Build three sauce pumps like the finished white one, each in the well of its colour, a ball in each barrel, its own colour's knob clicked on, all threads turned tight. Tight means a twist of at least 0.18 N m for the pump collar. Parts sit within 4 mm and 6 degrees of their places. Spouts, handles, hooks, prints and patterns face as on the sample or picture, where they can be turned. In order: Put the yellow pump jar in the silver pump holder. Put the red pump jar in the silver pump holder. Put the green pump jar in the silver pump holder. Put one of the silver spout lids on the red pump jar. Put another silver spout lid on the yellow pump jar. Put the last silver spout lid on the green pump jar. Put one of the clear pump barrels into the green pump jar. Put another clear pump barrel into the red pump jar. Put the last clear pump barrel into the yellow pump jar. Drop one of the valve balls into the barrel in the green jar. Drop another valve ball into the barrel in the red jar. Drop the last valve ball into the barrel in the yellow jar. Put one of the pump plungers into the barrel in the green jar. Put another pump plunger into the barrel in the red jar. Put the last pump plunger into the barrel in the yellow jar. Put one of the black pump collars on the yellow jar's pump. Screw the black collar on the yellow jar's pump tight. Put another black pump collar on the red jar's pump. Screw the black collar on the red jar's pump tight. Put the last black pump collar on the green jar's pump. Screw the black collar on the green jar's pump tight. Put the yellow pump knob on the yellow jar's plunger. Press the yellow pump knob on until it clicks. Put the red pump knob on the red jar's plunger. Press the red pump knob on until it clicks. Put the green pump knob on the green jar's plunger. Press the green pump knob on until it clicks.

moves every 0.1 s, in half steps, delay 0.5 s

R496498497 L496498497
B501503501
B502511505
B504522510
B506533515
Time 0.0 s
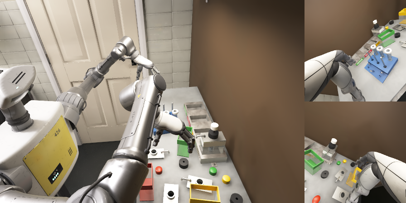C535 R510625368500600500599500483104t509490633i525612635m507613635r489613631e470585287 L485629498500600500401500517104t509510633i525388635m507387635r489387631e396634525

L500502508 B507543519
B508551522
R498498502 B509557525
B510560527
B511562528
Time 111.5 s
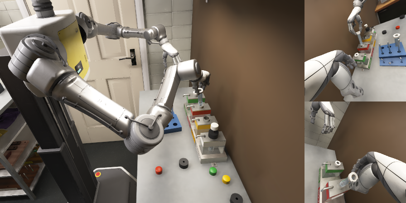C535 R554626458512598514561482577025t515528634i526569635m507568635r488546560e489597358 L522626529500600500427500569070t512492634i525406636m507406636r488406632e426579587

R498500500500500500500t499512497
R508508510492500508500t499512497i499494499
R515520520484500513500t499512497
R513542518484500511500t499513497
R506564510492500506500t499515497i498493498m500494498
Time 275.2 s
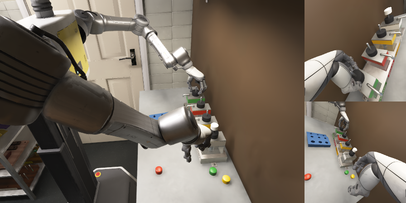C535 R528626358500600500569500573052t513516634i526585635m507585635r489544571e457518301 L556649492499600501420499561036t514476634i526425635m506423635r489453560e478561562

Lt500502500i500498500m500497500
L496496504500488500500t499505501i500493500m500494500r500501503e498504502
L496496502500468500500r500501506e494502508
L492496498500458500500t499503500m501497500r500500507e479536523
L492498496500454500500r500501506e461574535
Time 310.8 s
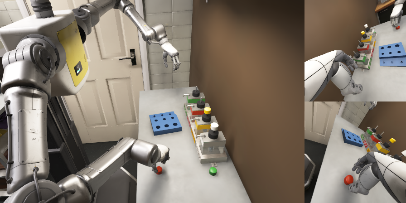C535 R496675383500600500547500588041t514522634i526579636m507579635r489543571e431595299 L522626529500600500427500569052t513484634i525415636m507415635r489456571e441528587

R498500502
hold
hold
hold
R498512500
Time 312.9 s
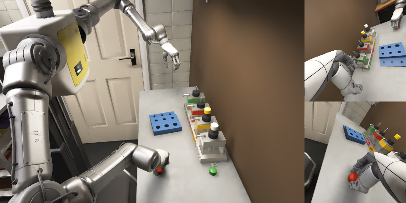C535 R496682384500600500547500588025t515530634i526571636m507571635r489543569e431598301 L522626529500600500427500569052t513484634i525415636m507415635r489456571e441529587

R560440580502494500500t501515496r500501497
R560444578500496500500t501515496
R560446580500496498500t501515496r500501498
R562446580500496498500t501515496
R562446582500494500500t501515496r500502499
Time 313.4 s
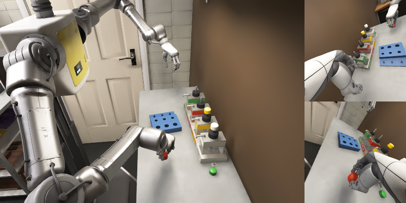C535 R506666397500600500544500590025t515530634i526570636m507571635r489544564e447597307 L522626529500600500427500569052t513484634i525415636m507415635r489456571e441529587

R562448582500494500500t501515496
R562450580t501515496
R560450580502496498500t501515496
R562450580502494498500t501515496
R562452580500494498500t501515496m499494498
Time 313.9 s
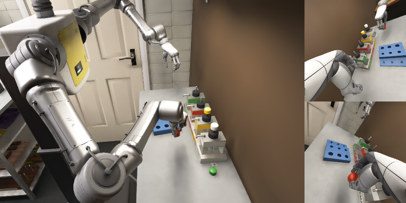C535 R522652418500600500540500591025t515530634i526570636m507571635r489546560e468597322 L522626529500600500427500569052t513484634i525415636m507415635r489456571e441528587

R563454582500496498500t501515496
R561458582500496498500t501514496
R562464580502496498500t501514496
R558474576502496498500t500514496
R542494555500496498500t500514496
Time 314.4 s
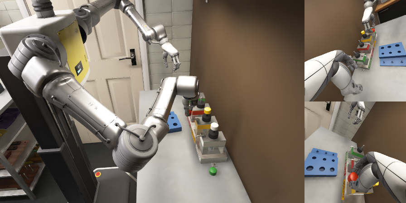C535 R539639439500600500536500593025t515530634i526570636m507571635r489547560e487591343 L522626529500600500427500569052t513484634i525415636m507415635r489456571e441528587

R525512531t500514496
R510514508t500514496
R500504498t500514496
Rt500514496
Rt500514496
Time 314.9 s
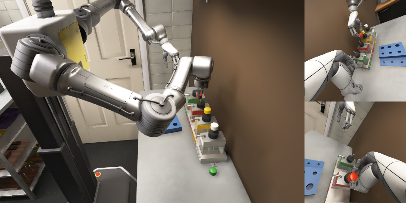C535 R555631460500600500532500595025t515530634i526570636m506571635r489547560e498583366 L522626530500600500427500569052t513484634i525415636m507415635r489456571e441528587

Rt500514496i499491497
Rt500514496
R498502498t500514497
R498508498t500515497i499492498
R498510498t500515497
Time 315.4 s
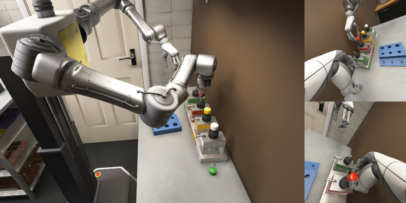C535 R557633463500600499531500595025t515530634i526570636m506571635r489547560e498584368 L522626529500600500427500569052t513484634i525415636m507415635r489456571e441528587

R496508500t500515496
R496508498t500515496
R496510498t499515496
R498508498t499514496
R498504498t499514496
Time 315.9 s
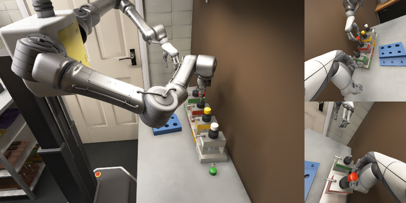C535 R558635463500600499531500595025t515529634i526570636m506571635r489547560e498585368 L522626530500600500427500569052t513484634i525415636m507415635r489456571e441528587

Rt499514496
Rt499515496
Rt499515496
Rt499514496
Rt499514496
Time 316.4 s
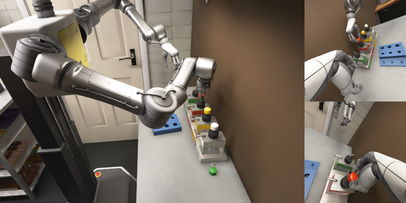C535 R558637463500600499531500595025t515530634i526570636m506571635r489547560e498586369 L522626530500600500427500569052t513484634i525415636m507415635r489456571e441528587

R498496496t499514496
Rt499514496m501495498
R496496496t499514496
Rt499514496
Rt499514496
Rt499517495i498490497m499493497
R498502498t501526491i497486495m499488495e504494506
R498506498t501528490i497485495
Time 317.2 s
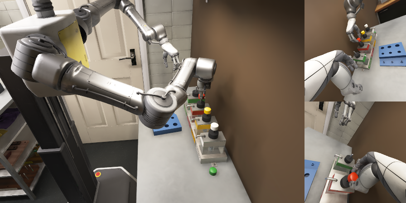C535 R558637463500600499531500595025t515530634i526570636m507571635r489547560e498586369 L522626530500600500427500569052t513484634i525415636m507415635r489456571e441528587

R498506498t501528490i498484495m500488495
R496506498t500521494i499488497m500491497
Rt500507498i499496499m500497499
Rt500499500i499501500m499500500
Rm500501500
Rt500499500i500501500m500501500
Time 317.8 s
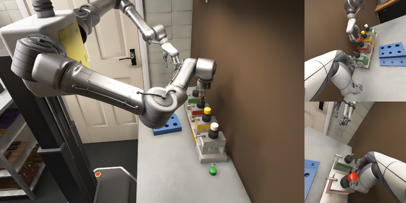C535 R558638463500600499531500595024t515530634i525570636m507571635r489547560e498585369 L522626530500600500427500569052t513484634i525415636m507415635r489456571e441528587

Ri500501500m500501500
Rt500498500i500503500m500503500
Rt499496500i499506500m500505500r500499503
Rr500497506
Rt500498500m500502500r500497507
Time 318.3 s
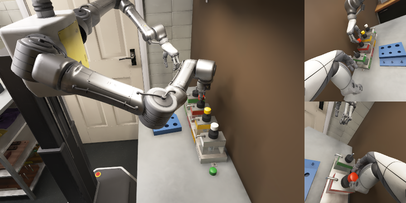C535 R557639463500600499531500595028t515528634i526571636m507572635r489547560e498586369 L522626530500600500427500569052t513484634i525415636m507415635r489456571e441528587

R498496498i500500499r500498507
R498480498
R498466498t500502500i501497500m500498500r500500504
R496470496t501505500i501496500m500495500r500500502
R496486496i500496500m500495500
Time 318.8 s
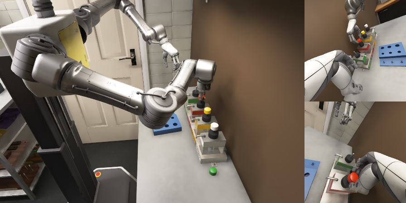C535 R557639463500600499531500595037t514524634i525577636m507577635r489545564e498586369 L522626530500600500427500569052t513484634i525415636m507415635r489456571e441528587

Rt501504500i500495500m500495500
Rt501504500i500495500m500495500
Ri500495500m500495500
Rt501504500i500495500m500495500
Ri500495500m500495500
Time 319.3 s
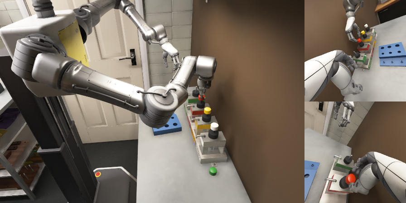C535 R557634463501600499531500595031t515527634i526574635m507574635r489543571e498584368 L522626530500600500427500569052t513484634i525415636m507415635r489456571e441528587

Rt501504500i500495500m500495500
Rt501504500i500495500m500495500
Ri500496500
Rt501504500
R498500498
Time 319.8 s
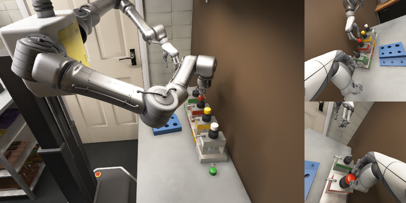C535 R558634463500600499531500595018t516533634i526567635m507566635r489543571e498584368 L522626530500600500427500569052t513484634i525415636m507415635r489456571e441528587

R496508498t500499500m500499500
R496514498t500506498i499496498m500496498r500500499
R496518498t500500501i499500500m500499500r500501500
R496522496t500502500i500499500m500499500r500501500
R498528494t501511496i499494498m500496498r500500498
